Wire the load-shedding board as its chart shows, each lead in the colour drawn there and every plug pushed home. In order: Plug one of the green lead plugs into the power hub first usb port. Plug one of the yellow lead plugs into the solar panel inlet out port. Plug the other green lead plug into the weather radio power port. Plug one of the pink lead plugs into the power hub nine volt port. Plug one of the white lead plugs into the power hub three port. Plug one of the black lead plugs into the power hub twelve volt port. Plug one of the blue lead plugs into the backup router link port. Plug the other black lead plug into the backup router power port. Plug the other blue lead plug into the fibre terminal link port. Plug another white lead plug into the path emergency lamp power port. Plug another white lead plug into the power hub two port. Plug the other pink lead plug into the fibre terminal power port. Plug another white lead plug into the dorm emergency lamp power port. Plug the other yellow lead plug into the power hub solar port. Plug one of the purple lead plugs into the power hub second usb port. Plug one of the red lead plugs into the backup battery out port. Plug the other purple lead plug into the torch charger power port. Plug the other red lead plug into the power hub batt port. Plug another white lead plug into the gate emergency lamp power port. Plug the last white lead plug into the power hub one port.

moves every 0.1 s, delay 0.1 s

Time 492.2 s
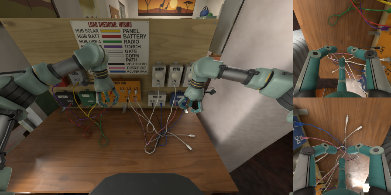C536 R560594352500600501450501413031t500477633i520512633m480511633e611536301 L451582351500600500449500586032t500524647i521488646m479488647e399540308 E500536

hold
hold
hold
L499499499501500500500
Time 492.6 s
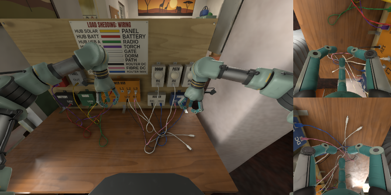C536 R560595352500600501450500414031t500477633i520512633m480511633e610536301 L451582351500600500449500586032t500524647i521488646m479488647e398540308 E500536

L499499504505502501500
L500500510510505502500
L501501517517509503500
L500502523523511504500
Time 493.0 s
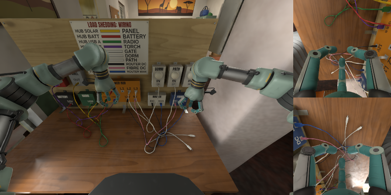C536 R560594352500600501450501414031t500477633i520512633m480511633e610536301 L451582355498599510454490588032t500524647i521488646m479488647e398543308 E500536

L500502526527513505500
L499502526530515506500
L500503524531515506500
L500503520532515506500
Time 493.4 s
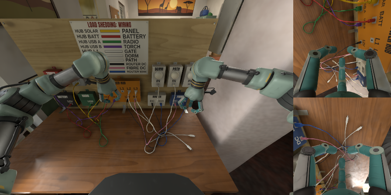C536 R560594352500600501450500414031t500477633i520512633m480511633e610536301 L451583364496592538468463587032t500524647i521488646m479488647e396550308 E500536

L500503516532515506500
L499503511532516506500e488558484
L499504506532516506500e485558478
L498504500532515506500
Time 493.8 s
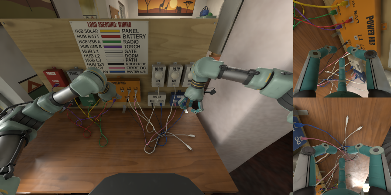C536 R560595352500600501450500414031t500477633i520512633m480511633e610536301 L451584371501572569487431572032t500524647i521488646m479488647e392567304 E500536

L498504492533515506500
L498504484533515506500
L499504477533516506500
L499504472532516506500
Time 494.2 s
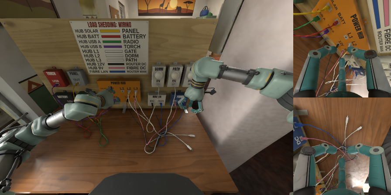C536 R560594352500600501450500414031t500477633i520512633m480511633e610536301 L451586368513538592505407537032t500524647i521488646m479488647e382587289 E500536

L499504470530515506500
L500504472528514506500
L500503477523511505500
L501503483517509504500
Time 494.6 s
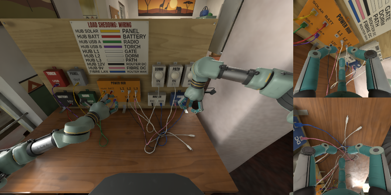C536 R560594352500600501450501414031t500477633i520512633m480511633e611537302 L451586359527508596515401504032t500524647i521488646m479488647e373593272 E500536

L501501489510505502500
hold
hold
hold
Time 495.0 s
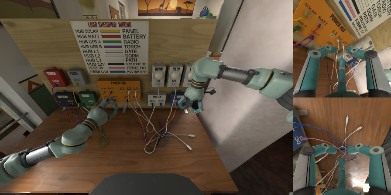C536 R560594352500600501450501414031t500477633i520512633m480511633e610537302 L451587357531500595517402495032t500524647i521488646m479488647e372595268 E500536

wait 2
R501500496500506500500 L508499504
R502502494500513500500 L518499511
R503505491500522500500 L532499518
R504507489500528500500 L543498522
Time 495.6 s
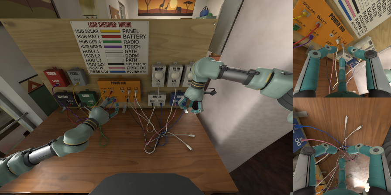C536 R561595352500600501445501417031t500477633i520512633m480511633e611536301 L454587358531500595516402495032t500524647i521488646m479488647e374596270 E500536

R504509487500533500500 L553498521
R504509486500536500500 L559498516
R504509485500537500500 L561498504500501500500
R504509484500537500500 L561498492
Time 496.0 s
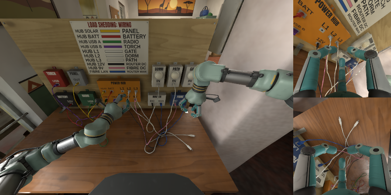C536 R562599347501600500415501447031t500477633i520512633m480511633e613534298 L472587366531500595516401495032t500524647i521488646m479488647e393606287 E500536

R504509484500538500500 L556498480
R503509485500538501500 L549498474
R503509485500538501500 L537498475
R503510485500537500500 L527498481
